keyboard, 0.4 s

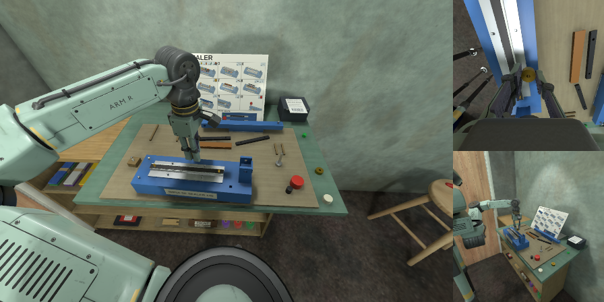R -96 387 364, 1 100 0, 24 0 97, 25. Base. Camera 519, 0 73 69, 100 0 0

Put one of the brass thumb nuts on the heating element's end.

> a71 r4 s12 q31 x5
